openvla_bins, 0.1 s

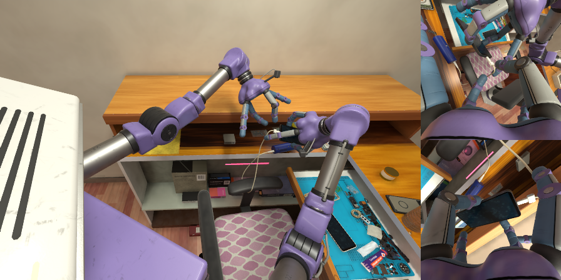R 348 -22 798, -19 12 97, -13 -99 9, 68, tips 0 -43 178, 116 0 176, 2 44 178, -115 0 177. L 241 -81 768, 52 85 10, 40 -13 -91, 34, tips 0 27 179, 146 0 157, 0 -27 179, -146 0 157. Camera 852, 2 -71 -71

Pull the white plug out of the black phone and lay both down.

128 128 128 128 128 128 69 128 128 128 128 128 128 128 128 128 128 128 128 133 135 129 127 127 129 44 128 128 128 128 128 128 128 128 128 128 128 128
